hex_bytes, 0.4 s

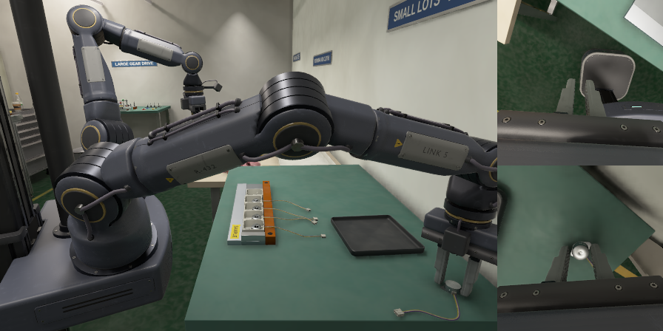R 354 362 445, -1 100 0, 62 0 -78, 31. L -184 185 1026, 1 100 0, 40 0 -92, 14. Base. Camera 1259, -1 29 96, 100 2 0

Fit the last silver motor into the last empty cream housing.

7FF80A7FF800800800C6A800800800800800800DFE800800800
